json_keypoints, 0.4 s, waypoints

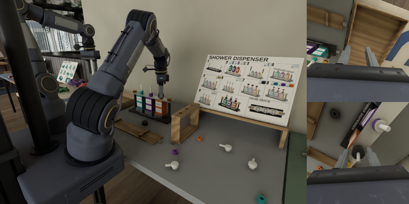R 573 -57 154, 0 0 -100, 76 65 0, 46. L 372 299 280, 0 0 -100, -19 98 0, 38. Base. Camera -163 -608 444, 72 60 -35, 63 -77 -2
{"right": {"points": [572.9, -56.6, 273.9, 548.0, -78.1, 154.0, 597.9, -35.4, 153.9]}, "left": {"points": [371.9, 299.0, 399.6, 367.0, 327.1, 279.5, 377.8, 270.0, 279.8]}, "base": [0.0, 0.0, 0.000]}

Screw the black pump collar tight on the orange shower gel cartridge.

{"right": {"points": [573.3, -56.8, 274.5, 561.4, -74.3, 154.5, 585.0, -40.0, 154.4]}, "left": {"points": [371.9, 298.4, 399.9, 367.0, 326.5, 279.8, 377.8, 269.4, 280.0]}, "base": [0.1, -0.1, 0.000]}
